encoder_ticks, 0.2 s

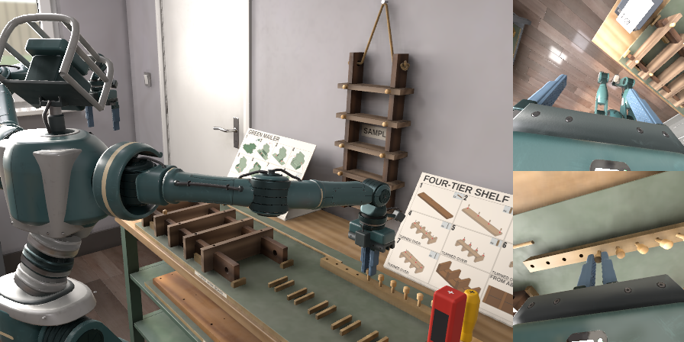R joints 93 80 -105 51 -82 81 -6, 372 -696 72, 0 -1 -100, -40 -91 1, 12. L joints 148 46 -124 98 -52 98 -138, 408 254 356, 0 0 -100, 0 -100 0, 110. Torso joints 350. Base. Camera -692 -939 643, 84 46 -28, 48 -88 0
3109,2957,850,2630,1111,2967,1985,12,3735,2574,637,3161,1458,3159,481,110,350,0,0,2048

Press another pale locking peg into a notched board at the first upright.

3130,2962,860,2637,1094,2992,1988,0,3736,2575,637,3162,1458,3159,481,110,350,0,0,2048
